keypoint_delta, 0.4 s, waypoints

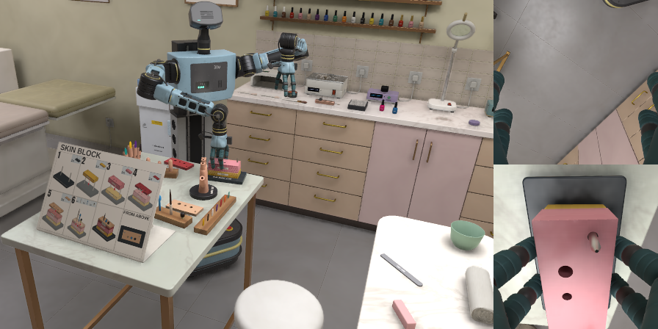R -86 742 1653, 2 100 0, 20 -1 98, 50, tips 19 -33 131, 19 33 131, -19 33 131, -19 -33 131. L 195 480 1910, 0 100 0, -26 0 97, 112, tips 19 66 131, 19 -66 131, -19 -66 131, -19 66 131. Base. Camera 809, 2 41 91, 100 -4 0

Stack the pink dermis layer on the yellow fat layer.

R501502500498499496500499505t500498500i500502500m500502500r500498500 L500500500 B500500500
